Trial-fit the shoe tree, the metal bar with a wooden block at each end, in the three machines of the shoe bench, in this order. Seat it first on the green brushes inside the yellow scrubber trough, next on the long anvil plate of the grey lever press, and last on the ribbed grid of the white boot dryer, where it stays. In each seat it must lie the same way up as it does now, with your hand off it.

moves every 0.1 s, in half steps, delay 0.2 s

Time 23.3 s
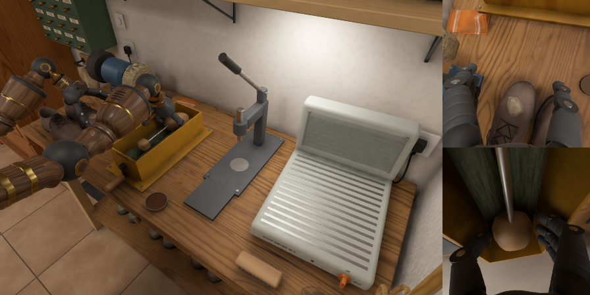C543 R451662463514590541418488556076t500449646i523541647m500542647r477547647e410613360 L374658479555584504466527410126t500576645i523426647m500426647r477426647e300644410

R497444499t500488498m500508499
R498446501501504502500t500503500i500506499m500501499
R501452502501506502500t500512501i500497500m500497500r500499499
R503466501500506500500t500521502i500489501m500492501r500496500
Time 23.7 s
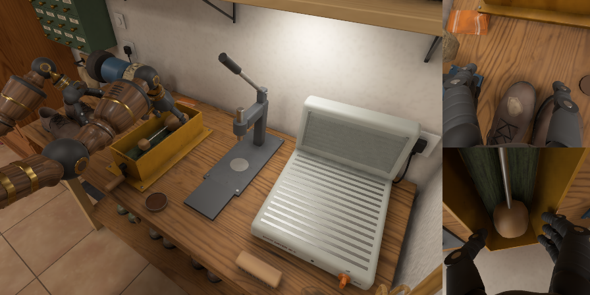C543 R452654463514590541418487555099t500439644i523552646m500555646r477547647e410612360 L374658478555584505466527410126t500576645i523426647m500426647r477426647e300644410

R502484499t500508501i500495501m500495501r500501500
Rt500503501i500498501r500499500
Rt500507500i500496500m500495500r500497500
Rt500498500i500499500m500499500r500501500
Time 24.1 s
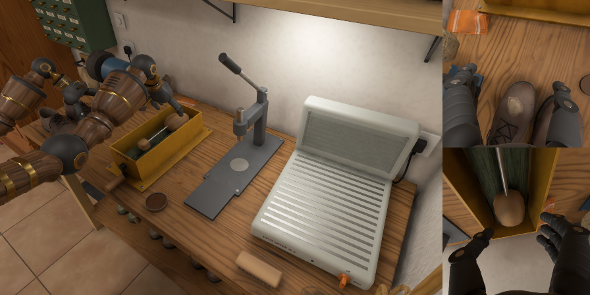C543 R452646463515590541420487558080t500452645i523548646m500550647r477545647e410609361 L374658478555584505466527410126t500576645i523426647m500426647r477426647e300644409

Rt500502500i500496500m500497500r500497500
Rt500498500i500499500m500499500r500499500
R500500500t500505500i500496500m500496500r500496500
Rt500502500i500498500m500497500r500501500
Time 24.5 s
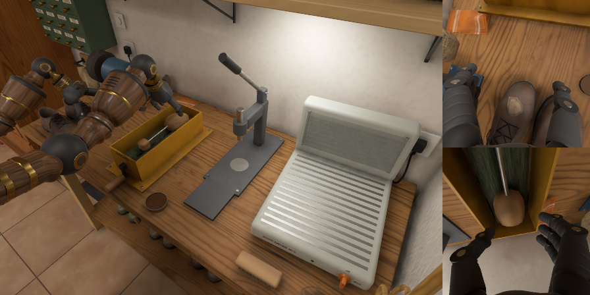C543 R452646463515590541420487558077t500452645i523546647m500547647r477543647e410609361 L374658478555584505466527410126t500576645i523426647m500426647r477426647e300644409

Rt500505500i500497500m500497500r500498500
Rt500500499i500501500m500499500r500502500
R499508498i500501500
R502526499t500499500i500501500
R502540499t500499500
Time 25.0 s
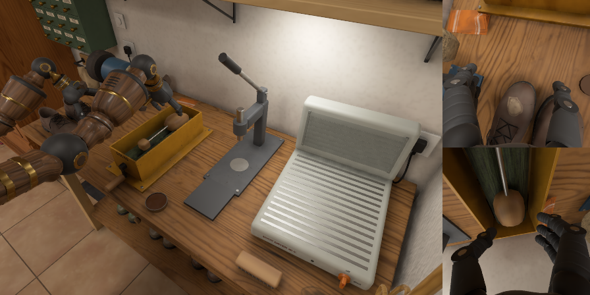C543 R452647463515590541420487558071t500456645i523544647m500544647r477543647e410609361 L374658478555584504466527410126t500576645i523426647m500426647r477426647e300644409

R502544499
R500542500
R500536500
R500528500
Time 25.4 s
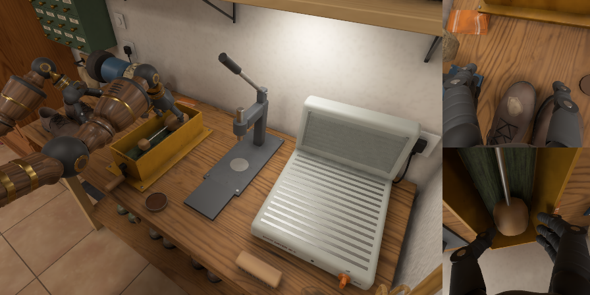C543 R452655463515590541420487558072t500455645i523544647m500544647r477544647e410611361 L374658478555584504466527410126t500576645i523426647m500426647r477426647e300644409

R499526498
R498518501
hold
hold
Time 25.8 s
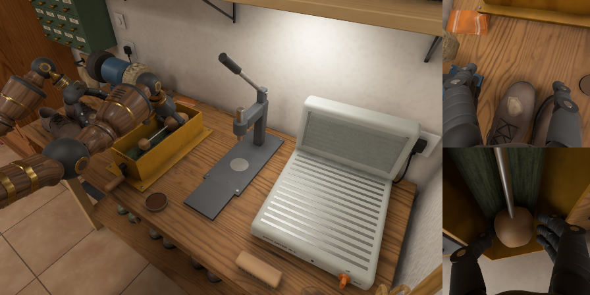C543 R452661463515590541420487558072t500455645i523543647m500544647r477544647e411611360 L374658478555584505466527410126t500576645i523426647m500426647r477426647e300644409

Ri500503500
hold
Rt500505500i500496500m500495500r500495500
Ri500495500
Rt500505500m500495500
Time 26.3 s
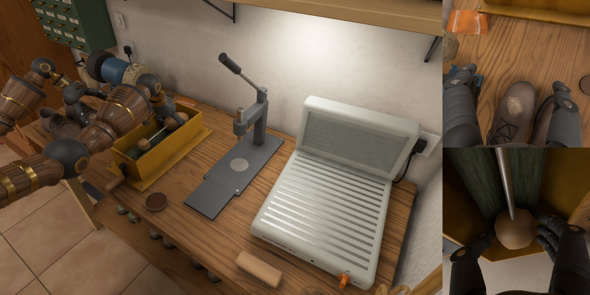C543 R452662463515590541420487558071t500455645i523542647m500543647r477544647e411611360 L374658478555584505466527410126t500576645i523426647m500426647r477426647e300644409

Rt500499500i500495500m500500499r500495500
Rt500499500i500495500m500501500r500495500
Ri500499500r500495500
Rr500495500
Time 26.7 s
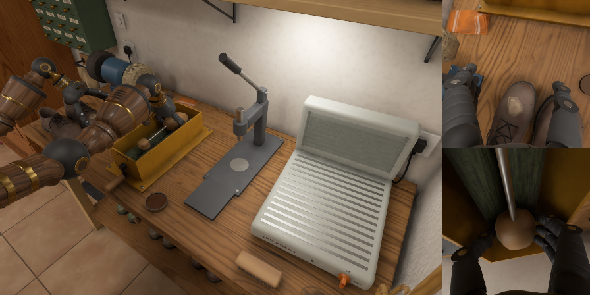C543 R452662463515590541420487558067t500456645i523537647m500541646r477538647e411612360 L374658478555584505466527410126t500576645i523426647m500426647r477426647e300644409

Rt500501500i500499500r500499500
Rt500508500i500495500m500496500r500497500
Rt500515499i500492499m500492500r500494499
Rt500520497i500490498m500490499r500491498
Ri500490498
R499492498t500519497i500488498m500490499r500489498
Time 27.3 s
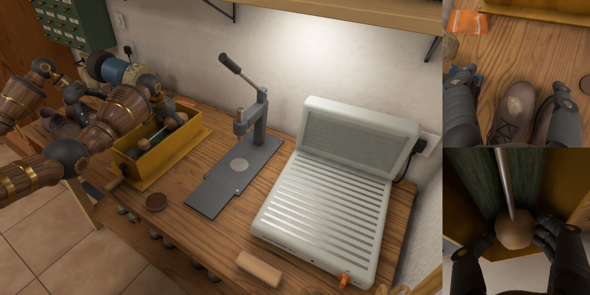C543 R452662463515590541420487558065t500457645i523536647m500540647r477535647e411612360 L374658478555584505466527410126t500576645i523426647m500426647r477426647e300644409

R499480498
R500464500
R500450500
R502440495
